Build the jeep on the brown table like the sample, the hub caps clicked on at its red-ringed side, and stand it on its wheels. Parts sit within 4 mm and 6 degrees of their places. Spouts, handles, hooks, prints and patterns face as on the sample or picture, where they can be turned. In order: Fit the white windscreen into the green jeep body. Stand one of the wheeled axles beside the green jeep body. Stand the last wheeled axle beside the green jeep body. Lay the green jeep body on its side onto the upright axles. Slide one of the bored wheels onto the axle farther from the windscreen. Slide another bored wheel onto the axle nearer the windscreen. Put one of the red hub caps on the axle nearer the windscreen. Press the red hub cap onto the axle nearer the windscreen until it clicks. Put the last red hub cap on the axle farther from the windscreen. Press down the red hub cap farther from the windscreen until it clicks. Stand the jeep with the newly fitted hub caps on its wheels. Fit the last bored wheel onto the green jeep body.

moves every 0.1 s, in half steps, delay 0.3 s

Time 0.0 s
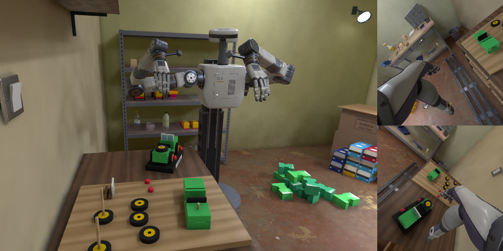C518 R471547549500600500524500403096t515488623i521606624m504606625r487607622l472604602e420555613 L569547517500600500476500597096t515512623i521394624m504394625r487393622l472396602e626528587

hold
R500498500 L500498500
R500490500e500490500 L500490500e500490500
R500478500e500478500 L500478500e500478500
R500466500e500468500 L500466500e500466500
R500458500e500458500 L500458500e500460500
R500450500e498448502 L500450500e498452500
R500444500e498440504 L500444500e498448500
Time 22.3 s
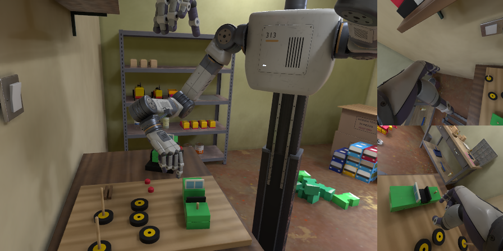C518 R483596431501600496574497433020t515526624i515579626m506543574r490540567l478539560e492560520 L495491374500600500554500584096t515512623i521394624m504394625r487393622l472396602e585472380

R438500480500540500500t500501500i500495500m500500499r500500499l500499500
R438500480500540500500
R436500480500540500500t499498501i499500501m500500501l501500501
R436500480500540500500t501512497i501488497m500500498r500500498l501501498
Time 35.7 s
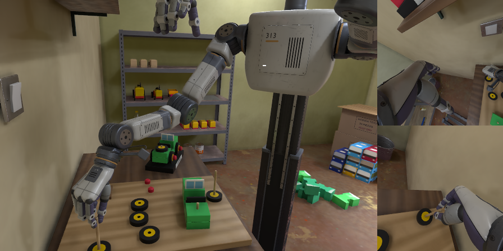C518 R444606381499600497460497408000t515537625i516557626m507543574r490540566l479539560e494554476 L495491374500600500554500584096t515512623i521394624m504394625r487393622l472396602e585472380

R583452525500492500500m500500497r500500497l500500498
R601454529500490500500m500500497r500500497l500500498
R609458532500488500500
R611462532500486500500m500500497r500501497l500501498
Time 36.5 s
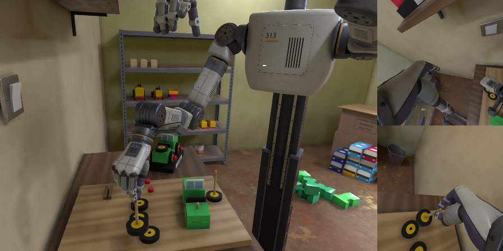C518 R470591389498600496469496405000t515538624i516556625m507544567r490540559l479540554e502564490 L495491374500600500554500584096t515512623i521394624m504394625r487393622l472396602e585472380

R618484537502486500500
R616488538502486498500m500501498r500501499l500501499
R614494542500488498500e520508540
R610502544500488498500e516506545
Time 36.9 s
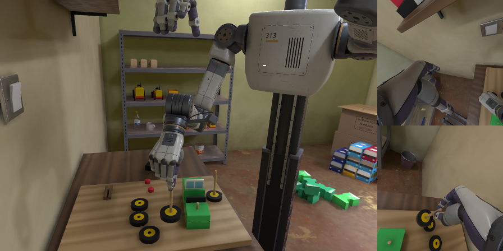C518 R496585397498600496478496403000t515538624i516556625m507544564r490541557l479541552e512570499 L495491374500600500554500584096t515512623i521394624m504394625r487393622l472396602e585472380

R605514551502488500500r500501499e525508550
R595528552502488500500
R575542551500488500500
R549556548500486498500
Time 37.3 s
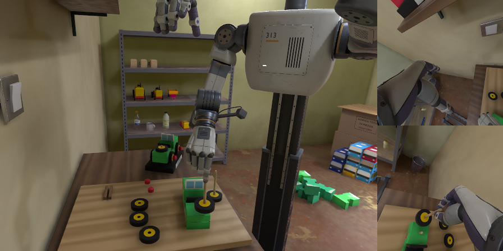C518 R516584404499600496485496401000t515538624i516556625m507545562r490541557l478542551e515571505 L495491374500600500554500584096t515512623i521394624m504394625r487393622l472396602e585472380

R518568543500486498500
R493570535500488500500
R482556522500492500500
R483536512500494500500
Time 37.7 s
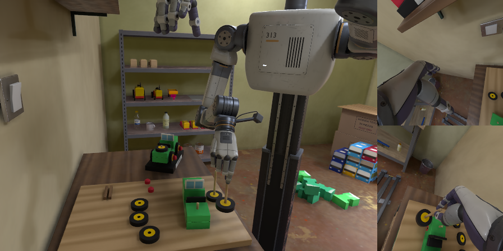C518 R532594416500600496495496400000t515538624i516556625m507545562r490542556l478542551e520572521 L495491374500600500554500584096t515512623i521394624m504394625r487393622l472396602e585472380

R490516503
hold
hold
hold
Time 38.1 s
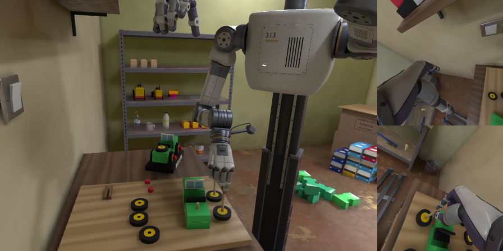C518 R530603420500600496500496400000t515538624i516556625m507545562r490542556l478542551e518570526 L494491374500600500554500584096t515512623i521394624m504394625r487393622l472396602e585472380

hold
R502506504494500501500
R505512506490500503500
R505512506490500503500
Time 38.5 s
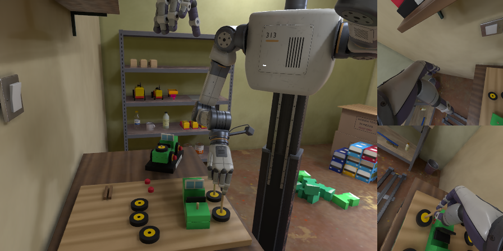C518 R529604420500600496501496400000t515538624i516556625m507545562r490542556l478542551e517570526 L495491374500600500554500584096t515512623i521394624m504394625r487393622l472396602e585472380

R502508502
hold
hold
hold
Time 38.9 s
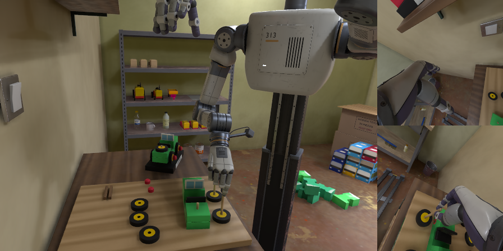C518 R530606420498600491501491400000t515538624i516556625m507545562r490542556l478542551e519570530 L495491374500600500554500584096t515512623i521394624m504394625r487393622l472396602e585472380

Rt502510497r499501500
hold
Rt501505499i501494498
R500502500t499500500i500501500r501499500
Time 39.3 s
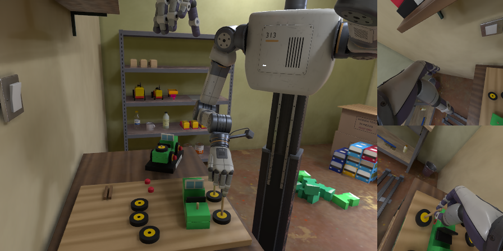C518 R530606420498600491501491400000t515538624i516556625m507545562r490542556l478542551e519569530 L495491374500600500554500584096t515512623i521394624m504394625r487393622l472396602e585472380

Rt500498500i500502500
Rt500496500i500504500
R500496500t500492500i499508500m500500502r500499502l500499501
R498490500m500497504r500497503l501497503
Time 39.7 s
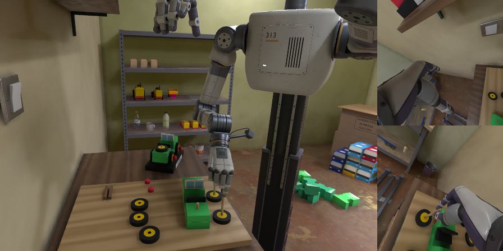C518 R530606420498600491501491400000t515537624i516557626m507545562r490542556l478542551e519569530 L495491374500600500554500584096t515512623i521394624m504394625r487393622l472396602e585472380

R492488499502500504500m500500506r499499506l501498505
R482492496507498509500m500498506l500499503
R469500489514498517500t500489500i499510500m499500507r500500503l500500502
R458512482518498524500t500478500i499521500r500500502l500500502
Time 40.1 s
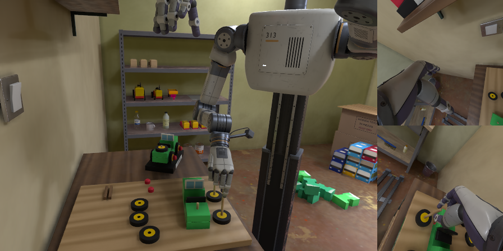C518 R530605420498600491501491400009t515530624i516565626m507543565r491540559l479539553e518569530 L495491374500600500554500584096t515512623i521394624m504394625r487393622l472396602e585472380

R457518474523496532500t500468500i500531500m500501503r500500502
R461520471525496534500t500474500i500525499m500501502r500500502
R472518474523498530500r500500502l501500502
R482516484516498525500i500505499m500500501r500500502
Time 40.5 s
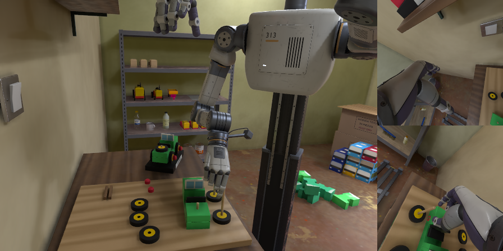C518 R522606418485599500503501400032t515514625i515581626m506543573r490540563l478539557e515570521 L495491374500600500554500584096t515512623i521394624m504394625r487393622l472396602e585472380

R493510493509498515500t500498500
Rl500500501
hold
hold
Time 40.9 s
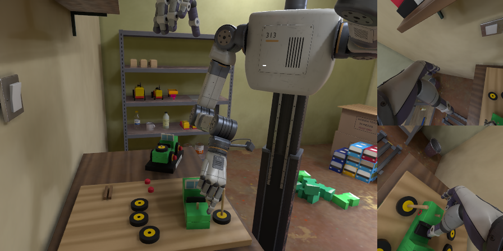C518 R517609414468594513503514401064t515493625i515600625m506544574r490540565l479539558e515571512 L495491374500600500554500584096t515512623i521394624m504394625r487393622l472396602e585472380

R500502500
hold
Ri501500500m500500504r500500501
Rt500498499i503502500m499501520r500498512l501499504
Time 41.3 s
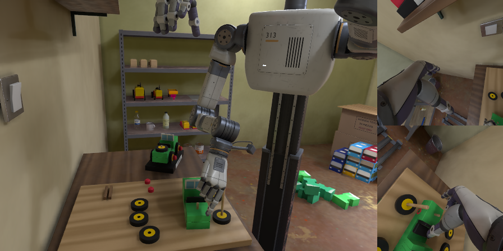C518 R516609414465593514503516401065t515493624i515601625m506544574r490540566l479539559e515571511 L495491374500600500554500584096t515512623i521394624m504394625r487393622l472396602e585472380

Rt500496499i505504499m498522541r498512541l501501526
Rt500496499i505504499m498555544r497546553l497524546
Rt500497499m499553528r497564540l492558539
Rm500538509r499553514l491560517
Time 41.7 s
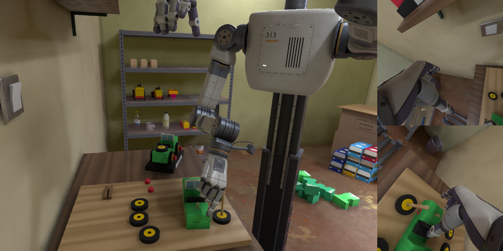C518 R516610414465593514503516401069t515491624i518604625m505546597r490538583l480537568e515571511 L495491374500600500554500584096t515512623i521394624m504394625r487393622l472396602e585472380

Rm500518500r501522500l495541496
Rr500510498l500515494
Rr500505499l501506497
hold
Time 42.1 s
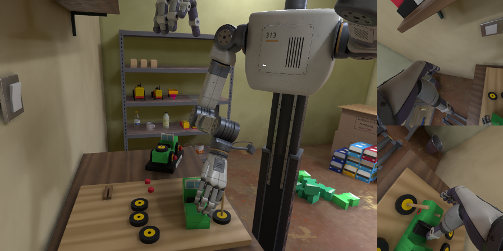C518 R516610414465593514503516401096t515488623i521602625m504600626r487601623l471595607e515571511 L495491374500600500554500584096t515512623i521394624m504394625r487393622l472396602e585472380

hold
hold
hold
hold
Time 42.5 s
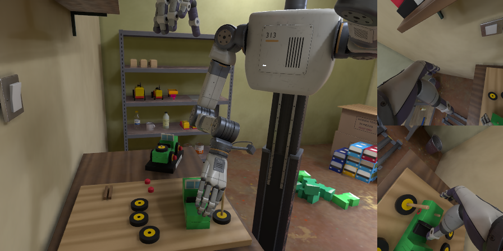C518 R516610414465593514503516401096t515488623i521603625m504606625r487607622l471604602e515571511 L495491374500600500554500584096t515512623i521394624m504394625r487393622l472396602e585472380

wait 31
R498506502t500505501i500499500m500497500r500498500l501498501
R494512503i500498500m500495500r500495500l501497502
R490524505t500504501m500499500r500495500l500497502
R486534505t500506502m500500501l500498501
R484540505t500500501m500498500
R484538505500500502500t500505500i501502499m500495500r500495500l500498501
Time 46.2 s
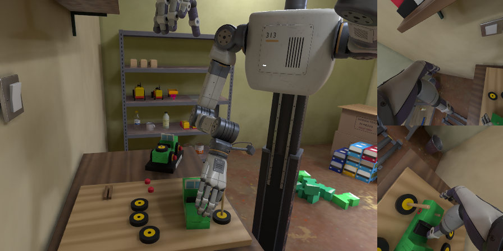C518 R516611415465593514503516401093t515492624i521598627m504603625r487603622l472602603e515571512 L495491374500600500554500584096t515512623i521394624m504394625r487393622l472396602e585472380

R488530505t500502500i501503499l500500501
R494520503t500501500m500495500r500495500
R498510500t500496499i500504498m500495500r500495500l500498501
Ri500508498m500495500r500495500l500496502
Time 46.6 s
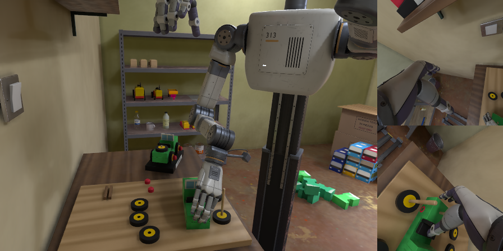C518 R513619416465592514503516401087t515496625i521596627m504600625r487599622l472600605e514571514 L495491374500600500554500584096t515512623i521394624m504394625r487393622l472396602e585472380

R500502500m500495500r500495500l500495502
Rm500495500r500495500l500495502
Rm500495500r500495500
Rm500495500r500499500l500492502
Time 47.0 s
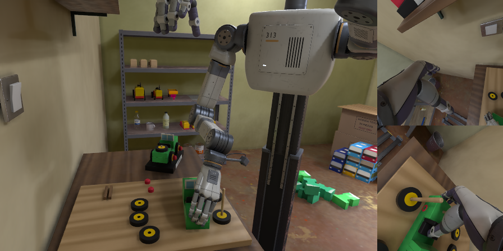C518 R512620416464592514503516401089t514493624i521599626m504595625r488592622l472596606e514571514 L495491374500600500554500584096t515512623i521394624m504394625r487393622l472396602e585472380

Rt501504501m499500500r500503500l500496501
Rt501520503i500492502m500497500l500503499
Rt501537501i499483503m500492499
Rt502545497i499478503m501487498r500496500
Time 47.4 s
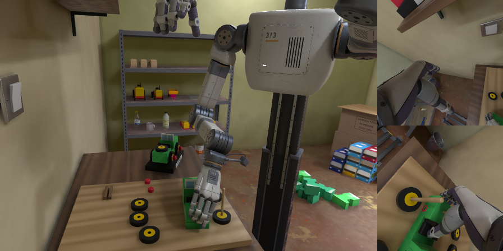C518 R512620416465592514503516401090t514492624i521603625m504590625r487590622l472589609e514571514 L495491374500600500554500584096t515512623i521394624m504394625r487393622l472396602e585472380

Rt502538497m501482498r500492500
Rt503536495i500483502m501479497l500499501
Rt504536495
Rr501492500
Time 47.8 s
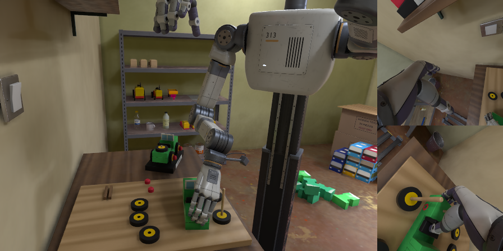C518 R512620416464592514503516401074t514505626i521594627m504593625r487593621l472593608e514571514 L495491374500600500554500584096t515512623i521394624m504394625r487393622l472396602e585472380

R500500500
R500496502502500498500
R500490500501500494500
R498482498501500488500
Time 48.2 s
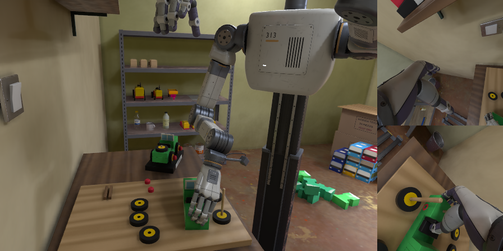C518 R512620416464592514503516401072t514506625i521594628m504592625r487591621l472591609e514571514 L495491374500600500554500584096t515512623i521394624m504394625r487393622l472396602e585472380

R496472498502502478500
R494468501503502472500
R494466499503500468500t497534495i500482501r500493500
R496464498503500468500
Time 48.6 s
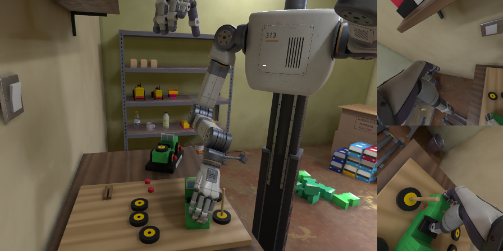C518 R512619416468594515504517402072t517506625i521594627m504592626r488591621l472591609e513571514 L494491374500600500554500584096t515512623i521394624m504394625r487393622l472396602e585472380

R496464498505500467500
R496466498505500467500
R496468498505498467500t496534495
R496470500505500467500
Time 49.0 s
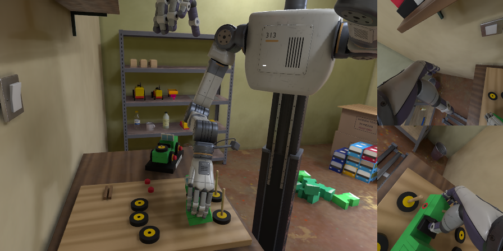C518 R512612416491598516508517402071t517507625i521594627m504592625r488590622l472591609e508569513 L494491374500600500554500584096t515512623i521394624m504394625r487393622l472396602e585472380

R494470501505500467500
R494470501505500467500
R494470499505500469500
R494470499507500467500
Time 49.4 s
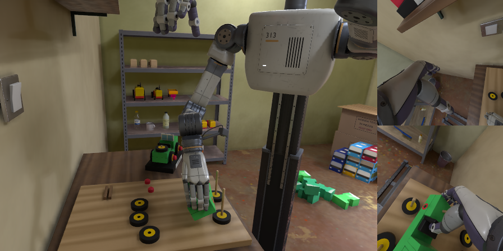C518 R512606416513597518512517402071t515506625i521593627m504592625r487591621l472591609e504567511 L494491374500600500554500584096t515512623i521394624m504394625r487393622l472396602e585472380

R496470498505500467500
R496470500505500467500
R494470501505500467500
R494470501505498467500
